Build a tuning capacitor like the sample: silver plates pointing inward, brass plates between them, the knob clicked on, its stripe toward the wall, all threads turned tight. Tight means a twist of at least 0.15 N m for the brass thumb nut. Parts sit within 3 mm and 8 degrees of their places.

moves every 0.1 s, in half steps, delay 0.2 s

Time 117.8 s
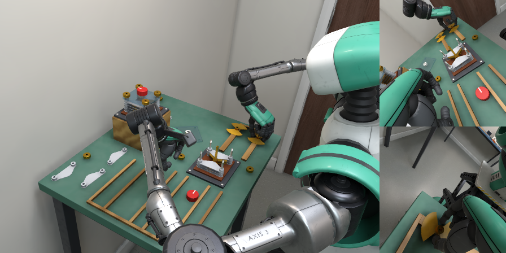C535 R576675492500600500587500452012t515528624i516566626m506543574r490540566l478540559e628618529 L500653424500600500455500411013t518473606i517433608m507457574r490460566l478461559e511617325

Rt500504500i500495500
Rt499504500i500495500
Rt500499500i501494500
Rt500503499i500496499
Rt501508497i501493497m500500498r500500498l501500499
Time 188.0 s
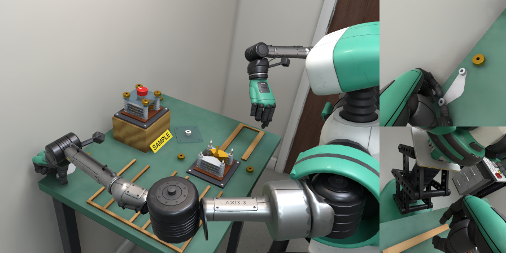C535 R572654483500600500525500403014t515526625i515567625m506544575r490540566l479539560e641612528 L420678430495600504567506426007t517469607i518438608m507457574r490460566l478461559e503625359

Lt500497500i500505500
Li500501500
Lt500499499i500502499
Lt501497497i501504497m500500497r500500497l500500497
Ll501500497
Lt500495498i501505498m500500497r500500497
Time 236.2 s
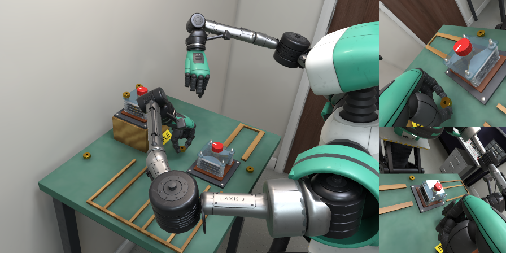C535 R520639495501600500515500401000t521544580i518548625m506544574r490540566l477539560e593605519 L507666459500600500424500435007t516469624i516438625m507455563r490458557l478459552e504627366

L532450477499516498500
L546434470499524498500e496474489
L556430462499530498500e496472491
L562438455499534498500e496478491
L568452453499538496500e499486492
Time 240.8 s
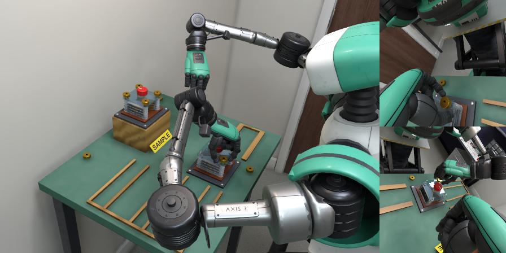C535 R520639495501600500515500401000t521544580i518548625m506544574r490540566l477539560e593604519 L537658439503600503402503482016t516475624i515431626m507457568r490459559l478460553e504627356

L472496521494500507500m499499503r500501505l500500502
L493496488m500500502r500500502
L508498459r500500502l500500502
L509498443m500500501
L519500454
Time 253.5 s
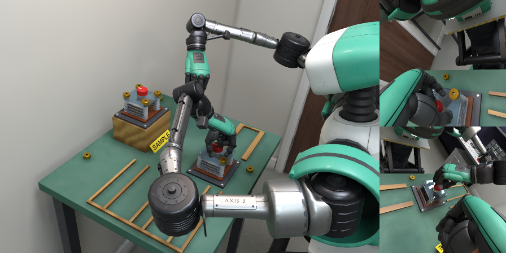C535 R520639495501600500515500401000t521544580i518548625m506544574r490540566l477539560e593604519 L532658443500600500402500481016t513475624i515431625m506457574r490460566l479461559e503626361

L512500446
L533498468i502509499
L557500498i501507499
L543502529i500502500
L509500546i500499500e497494544
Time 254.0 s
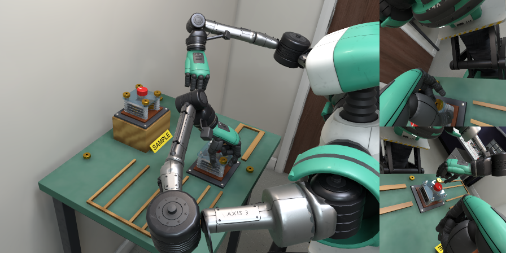C535 R520639494501600501515500401000t521544580i518548625m506544574r490540566l477539560e593605519 L540658434500600500402500481016t515475624i516431625m506457574r490460566l479461559e504627353

L494498552
L489498551t492498500
L464498535i499500500
L444500510t485492499
L461500476t497497499
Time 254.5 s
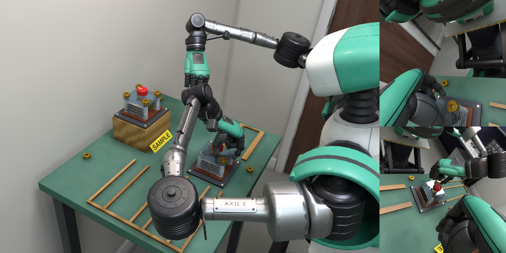C535 R520639494501600501515501401000t521544580i518548625m506544574r490540566l477539560e593605519 L537658444500600500402500481019t517478625i516431625m506457574r490460566l479461559e504626363

L493500453t501499500
L507498446
L512500446
L533500468i502508499e501496474
L553500499i501506499e498494507
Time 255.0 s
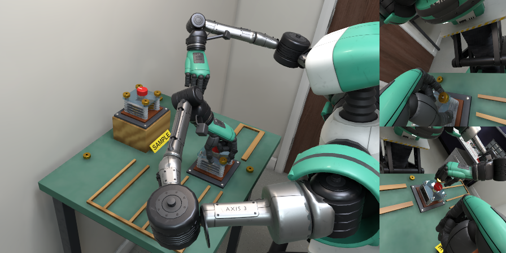C535 R521639495501600500515500401000t521544580i518548625m506544574r490540566l477539560e593605519 L534658435500600500402500481018t515475625i514427626m506457574r490460566l479461559e504627353

L538498528i500502500
L508498544500498500500i499500500
L490500553500486500500i500499500
L484500553502472499500t493498499
L462500529502466499500t489496499
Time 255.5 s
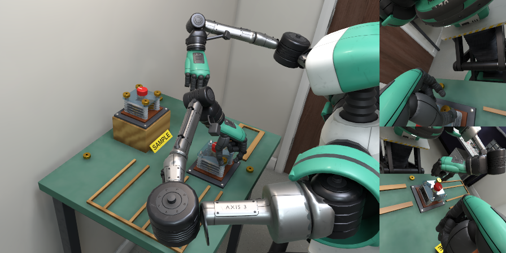C535 R520639494501600501515500401000t521544580i518548625m506544574r490540566l477539560e593605519 L540658440500600499403500477021t526480625i515431625m506457574r490460566l479461559e504626359

L444500493500464500500t492493498
L465498464500464500500t498499499
L505498451500464500500t500500501e507490421
L528498449501464502500t502501500
L531500456500464500500i501504500
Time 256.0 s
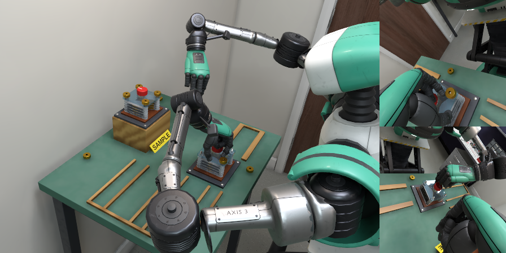C535 R520639495501600500515500401000t521544580i518548625m506544574r490540566l477539560e593605519 L533658439500600500415500447018t514475624i514427626m506457574r490460566l479461559e504625348

L517500494503464497500t501500500i501508500
L503500531504466494500i500506499
L498502535502480495500i500502499
hold
Li500499500
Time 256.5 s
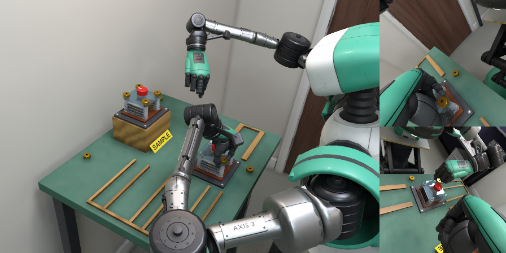C535 R520639495501600500515500401000t521544580i518548625m506544574r490540566l477539560e593605519 L537658439503600502434503425016t515476624i515432625m506457574r490460566l479461559e506625340

L501498497503500501500
hold
L500500500500500500500
hold
hold
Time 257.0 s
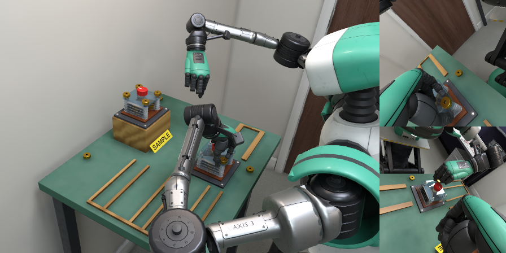C535 R520639495501600500515500401000t521544580i518548625m506544574r490540566l477539560e593605519 L537658439503600503434504425017t515476625i515431625m506457574r490460566l479461559e506625340

L502498499t500497500i500501501
Lt500495500i500503501
Lt500495500i500504500
Lt500495500i500507500
Lt500495500i500506500
Lt500501500i500506500
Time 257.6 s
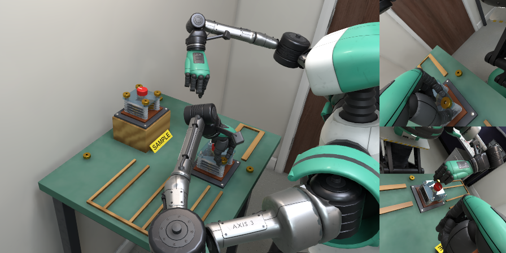C535 R520639495501600500515500401000t521544580i518548625m506544574r490540566l477539560e593605519 L537658439503600503434504425010t515471625i516435626m506457574r490460566l479461559e506625340

Lt500493498i501507498
Lt501481494i503519493m500500497r500500498l500499498
Lt503470488i505528487r500500497l500500497
Lt503468487i505530486m500500497
L500498500500504500500t503468486i506531485m500500497r500500497l501500498
L500498500500524500500m500500497r500500497l501499498
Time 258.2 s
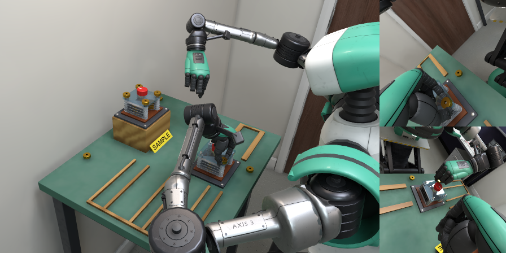C535 R520639495501600500515500401000t521544580i518548625m506544574r490540566l477539560e593605519 L537658439503600503434504425006t516469624i516438626m506457572r490460564l479461557e506625340

L500500500500546500500m500500497l501499498
L500500500500558500500t501469487m500500497r500500497l500500498
L500500500500560500500t499469487m500500497l500500498e492502552
L502500499500560500500
L503500497498560501500t498470487m500500497r500499498l500499498
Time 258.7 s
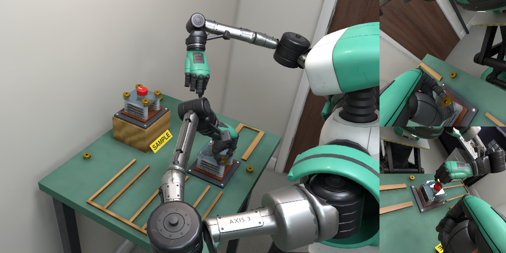C535 R520639495501600500515500401000t521544580i518548625m506544574r490540566l477539560e593605519 L536658440503600502413504450006t520468624i515438626m506456567r490460560l479460554e504627350

L504498494498560501500
L502498493500556500500
L502500493500544500500m500499499r499499499l500499499
L502500493498530501500
L500498496500494500500
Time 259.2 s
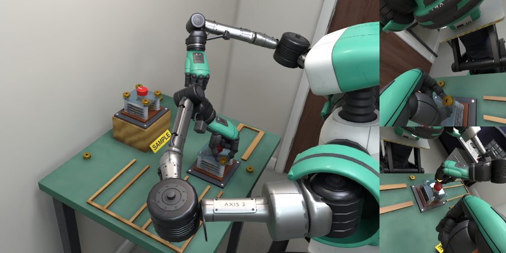C535 R520639495501600500515500401000t521544580i518548625m506544574r490540566l477539560e593605519 L537658440504600501400504499004t517467624i515438626m506456564r490459558l479459552e504628364

Lm500499499r500499499
hold
hold
hold
L501498497500500500500
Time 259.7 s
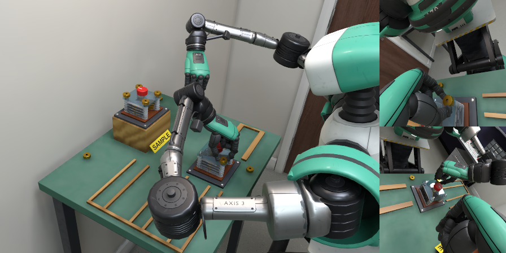C535 R520639495501600500515500401000t521544580i518548625m506544574r490540566l477539560e593605519 L537658440504600501400504499005t516467624i515438625m506455563r490458556l478458551e504628363

hold
hold
hold
L502498499
hold
hold
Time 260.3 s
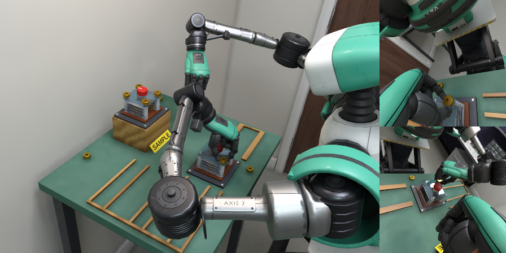C535 R520639495501600500515500401000t521544580i518548625m506544574r490540566l477539560e593605519 L537658441505600501400505499005t517467624i515439625m506455562r490457556l478458551e504628363

hold
hold
Lt499472488i506531485r500499499
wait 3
Lt499484494i503518493
Lt500498500i500502500
Lt500501500i500499500
L500500500t500501500i500499500
L500500500t500501499i500499499
Lt500502499i500498499
Lt499507500i500493500m500500502r500501502l500501501
Li500493500m500502507r500502506l501502505
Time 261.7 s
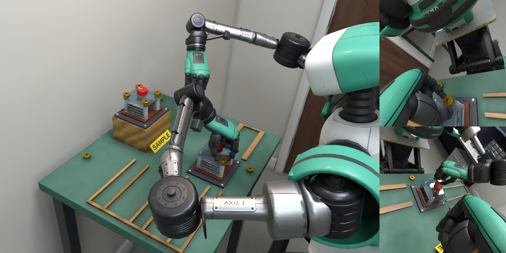C535 R520639495501600500515500401000t521544580i518548625m506544574r490540566l477539560e593605519 L537658441504600501400504499010t517470624i515436625m506455562r490457556l478458551e504628363

Lt499504500i500496500m500501506r500501505l500501504
Lt499501500m500500506r500501503l500501503
Li500501500m500500506r500500502l500500502
Lr500500502
Lr500500502
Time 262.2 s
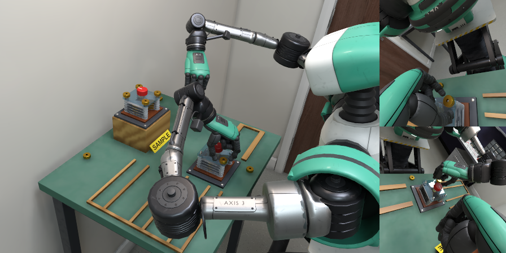C535 R520639495501600500515500401000t521544580i518548625m506544574r490540566l477539560e593605519 L537658441504600501400504499018t516476624i515430625m506456571r490459561l478460556e504628363

Lr500500502l500500502
Lr500500502
R504498505 L500494500t500502500i500498500r500500502
R510498515 L501480497l501500501
R516508530 L513470500501498502500r500501501
R524532547 L538468509499494503500r500501501
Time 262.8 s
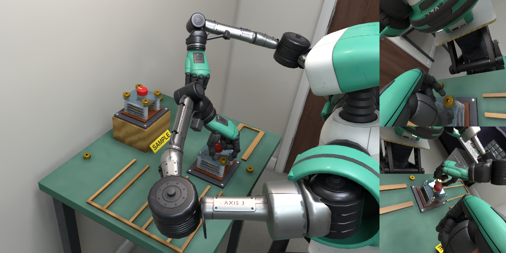C535 R521639496501600500515500401000t521544580i518548625m506544574r490540566l477539560e593605519 L537657440504600501400504499019t515477624i515429625m506456574r490459565l478460558e504628364

R528552551 L563478521499488503500l500501501
R525562544 L585500532498482505500
R516556530e521516511 L589524531498482505500e504502535
R509538518501500502500 L576542525499486503500e506508528
R505520509 L553546516501490502500
